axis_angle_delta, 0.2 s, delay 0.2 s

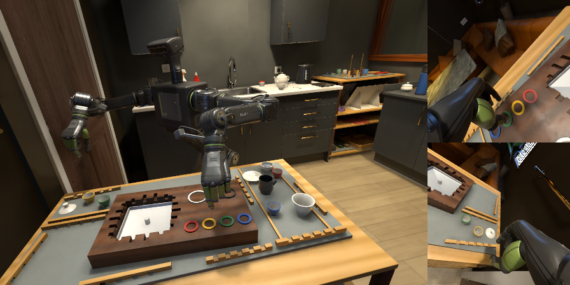R 538 -63 194, 0 0 -100, 87 50 0, 16, tips 15 25 124, 15 69 126, 6 43 74, -10 40 66, -21 39 60. L 450 554 157, -5 -3 -100, -82 -57 6, 17, tips 15 -25 124, 15 -69 126, 6 -44 75, -10 -40 66, -21 -39 59. Base. Camera 815 878 536, -71 -59 -39, -61 79 -7

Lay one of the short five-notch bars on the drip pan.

right position: 0.0 0.0 0.0; gripper: 1.6; thumb: 0.0 0.0 0.0; index: 0.0 0.0 0.0; middle: 0.0 0.0 0.0; ring: 0.0 0.0 0.0; little: 0.0 0.0 0.0
left position: -3.0 9.1 -3.0; rotation: 0.16 -0.16 0.97 8.7; gripper: 1.6; thumb: 0.0 0.0 0.0; index: 0.0 0.0 0.0; middle: 0.0 0.0 0.0; ring: 0.0 0.0 0.0; little: 0.0 0.0 0.0
base: 0.0 0.0 0.0
